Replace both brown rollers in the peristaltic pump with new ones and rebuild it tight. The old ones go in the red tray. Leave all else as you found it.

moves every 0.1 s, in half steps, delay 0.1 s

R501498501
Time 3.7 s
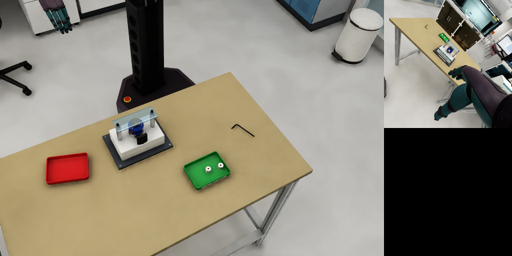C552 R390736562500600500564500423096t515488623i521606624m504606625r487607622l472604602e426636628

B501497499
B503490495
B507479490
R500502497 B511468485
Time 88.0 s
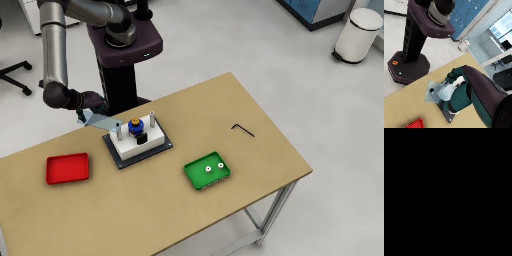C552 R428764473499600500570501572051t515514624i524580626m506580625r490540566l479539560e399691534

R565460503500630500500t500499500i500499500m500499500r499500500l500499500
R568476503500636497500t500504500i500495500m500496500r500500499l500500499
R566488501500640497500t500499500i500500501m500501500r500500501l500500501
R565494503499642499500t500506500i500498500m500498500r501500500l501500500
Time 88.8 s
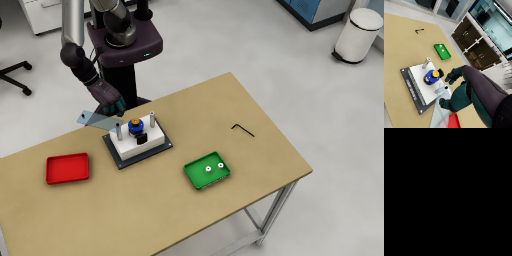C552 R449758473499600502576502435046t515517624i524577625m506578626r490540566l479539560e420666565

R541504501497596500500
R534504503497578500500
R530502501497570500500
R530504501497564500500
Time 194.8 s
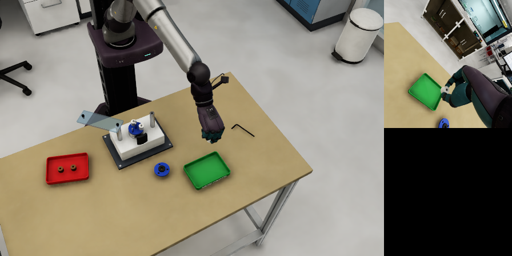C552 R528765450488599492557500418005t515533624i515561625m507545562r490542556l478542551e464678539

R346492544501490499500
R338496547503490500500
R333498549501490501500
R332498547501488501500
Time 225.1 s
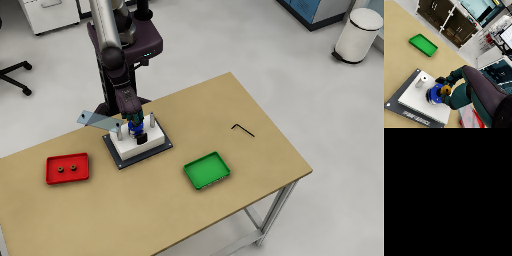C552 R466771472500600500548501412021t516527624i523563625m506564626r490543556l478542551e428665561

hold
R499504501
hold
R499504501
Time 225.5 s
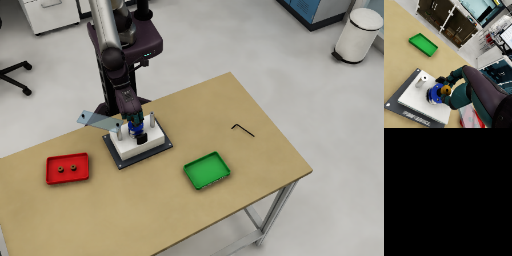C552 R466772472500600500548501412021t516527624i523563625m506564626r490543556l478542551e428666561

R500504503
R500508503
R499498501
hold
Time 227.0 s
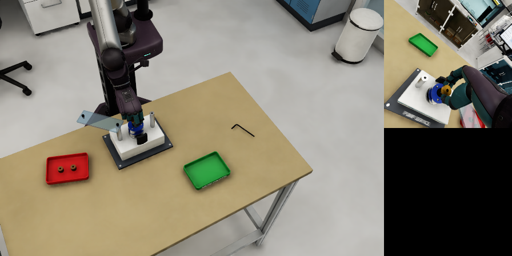C552 R466772472499600500548500412021t515527624i523563625m506564626r490543556l478542551e428666560

hold
R501502504
hold
R499502504
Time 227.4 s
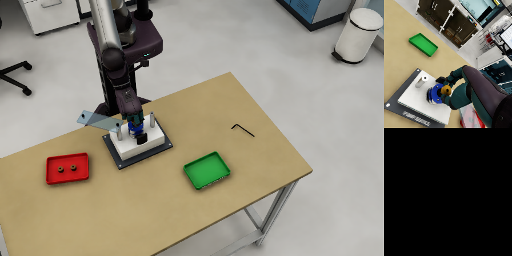C552 R466772472499600500548501412021t515527624i523563625m506564626r490543556l478542551e428666560

R497500503
R494498503
hold
R496498501
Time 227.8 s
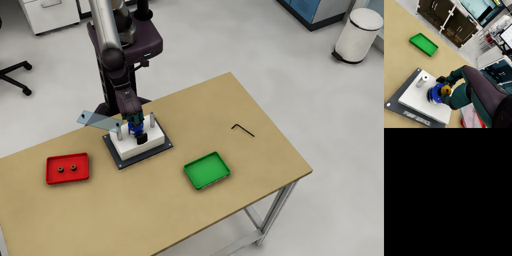C552 R466772472500600500548500412021t515528624i523563625m506564626r490543556l478542551e428666560

hold
R496498499
R497498497
hold
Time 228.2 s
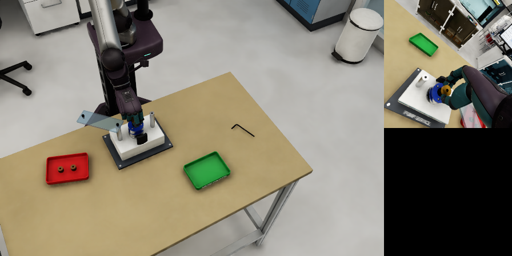C552 R466773472500600500548501412021t515527624i523563625m506564626r490543556l478542551e428666560

R500498497
hold
R501498499
R500498500
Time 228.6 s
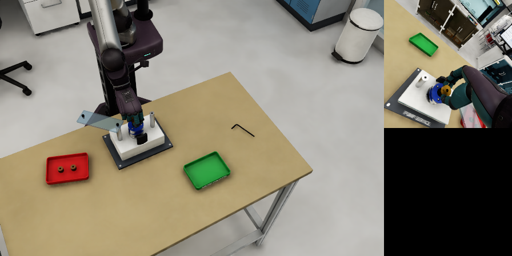C552 R466773472500600501548501412021t515527624i523563625m506564626r490543556l478542551e428666560

R499498501
hold
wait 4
R499502501
R499506501
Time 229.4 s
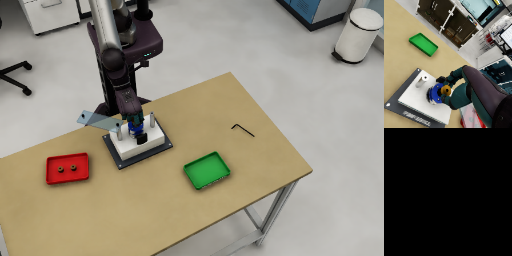C552 R466773472500600500548501412021t515527624i523563625m506564626r490543556l478542551e428666560

R499508501
hold
R499504501
hold
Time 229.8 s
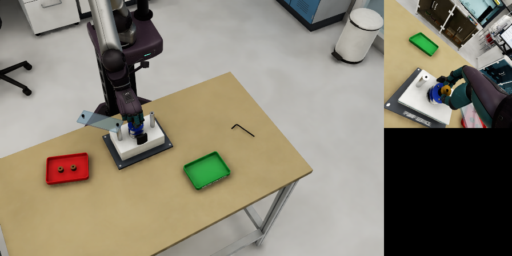C552 R466774472500600500548501412021t515527624i523563625m506564626r490543556l478542551e428666559

hold
hold
Rt500513497i499495499m500492497
Rt500504499i500498500m500497499
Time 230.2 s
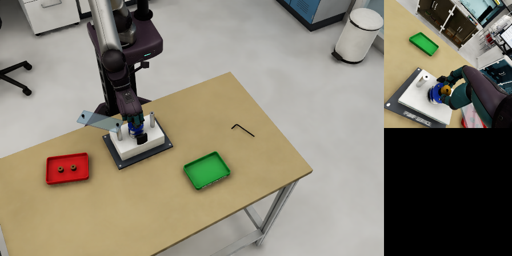C552 R466774472500600500548501412021t516527624i523563625m506564626r490543556l478542551e428666559

R497498500t500499500i500501500m500501500
Rt500497500i500503500m500503500
Rt500496500i500505500m500505500
Rt499487500i500516500m500515500r500500503l500498504
Rt499489500i500513500m500513500r500499504l500499503
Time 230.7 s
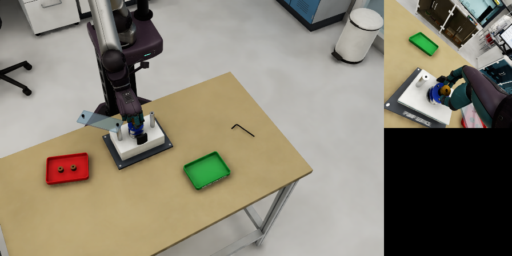C552 R466774472499600500548500412031t516522624i524568625m506568626r490543556l478542551e428666559

Rt499494500r500498507l501498506
Rr500499504l500500503
Rr500500503l500500503
Rr500500502l500500502
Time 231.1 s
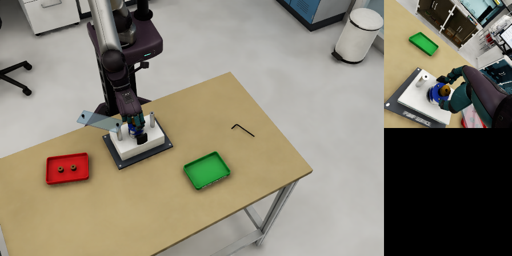C552 R466774472500600500548501412051t515514624i524579625m506580626r490541563l478540557e428666559

R503500497r500499503
R504500493r500500502
R506500489r500500502l501500501
R507500487
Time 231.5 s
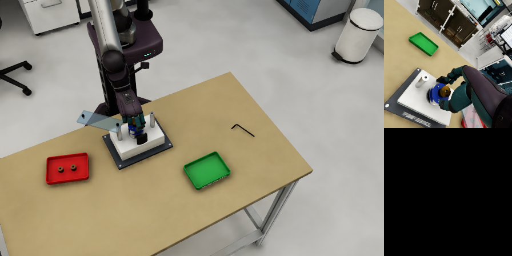C552 R466774471499600500548501412051t515514624i524579625m506580626r490541566l479540559e428666558

R520500491
R530500493l500499501
R537500491
R534498483t501502500
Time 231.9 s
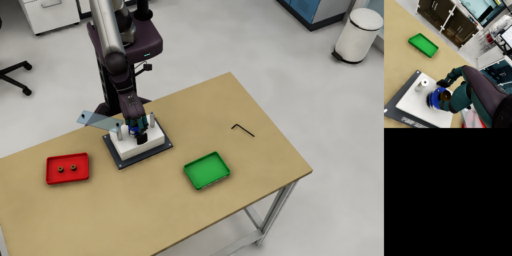C552 R470774470499600501548501412054t514510625i524579625m506580626r490540566l479539560e430667556

R527498473t501505500
R515498465t501507500
R498498462t499509500
R483498463t497509499
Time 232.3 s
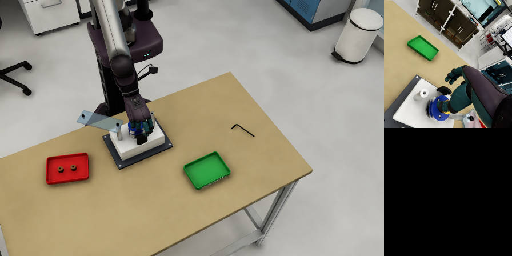C552 R474774465500600501548501412053t519512625i524579625m506580626r490540566l479539560e432668552

R467498470t495507499
R458500483t492503499
R455500500t491499500
R458502517t493495500
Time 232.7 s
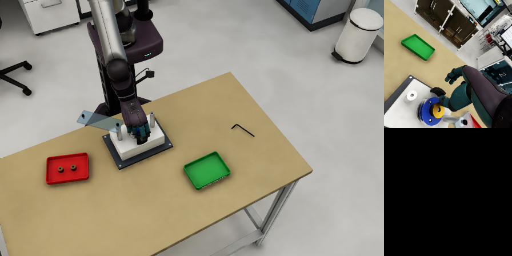C552 R468774461499600500548500412041t514523623i524579625m506580626r490540566l479539560e430669550

R469502531t495492501
R483502540t498490501
R500500542t501491501
R514498537t502495500
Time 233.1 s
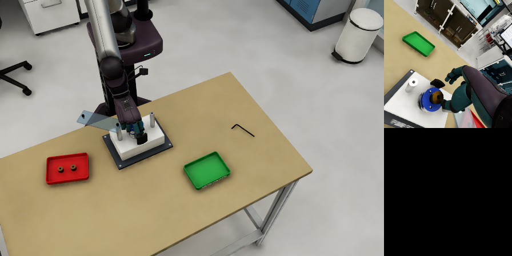C552 R466774466499600500548500412050t510514624i524579625m506580626r490540566l479539560e427668554

R527500530t504497500
R534500517t504499500
R537498500t505501500
R534498486t503503500
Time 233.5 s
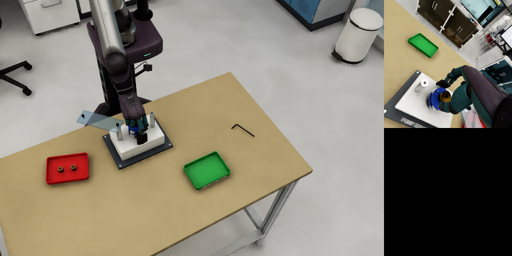C552 R470775469499600500548501412056t514509624i524579625m506580626r490540566l479539560e430667556

R525498474t502505500
R513500467t500506500
R496498462t499507500
R483498463t497508500
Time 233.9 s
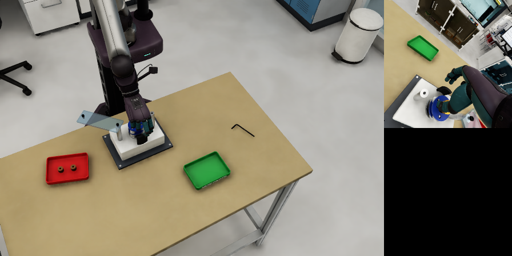C552 R474774464500600501548501412053t521512624i524579625m506580626r490540566l479539560e432668552

R467500470t495507500
R458500483t492505500
R453502502t490500500
R458502517t491495500
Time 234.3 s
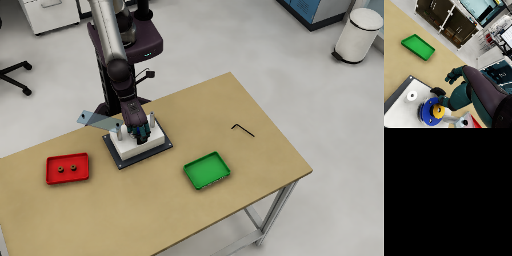C552 R469774461500600500548500412041t517523624i524579625m506580626r490540566l479539560e430669550

R469502531t494492500
R483502540t497490501
R497502542t500490501
R513498538t502494500
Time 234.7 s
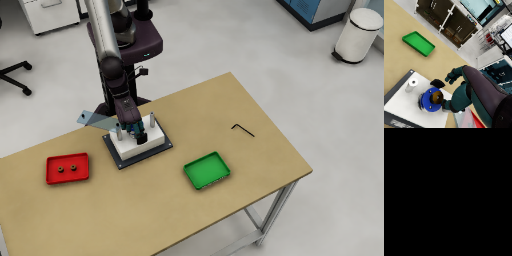C552 R466775466500600500548500412050t509514624i524579625m506580626r490540566l479539560e427668554

R526500528t504496500
R534498517t504500500
R537498500t505503500
R534498486t504504500
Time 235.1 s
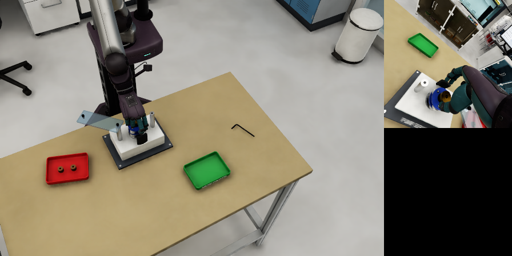C552 R470775469499600500548501412055t514509624i524579625m506580626r490540566l479539560e430667556

R527498473t503506500
R515500465t501508500
R498500462t499509500
R483500463t497509500
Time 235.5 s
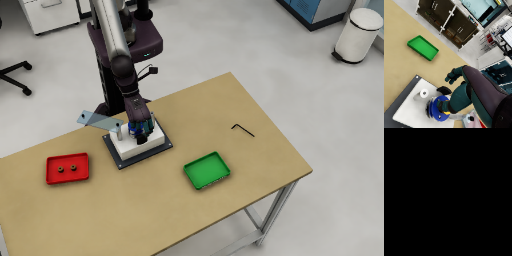C552 R474775465500600501548501412052t519512625i524579625m506580626r490540566l479539560e433668552

R466498472t496507499
R456498485t493503499
R455500500t492499500
R458502517t493494500
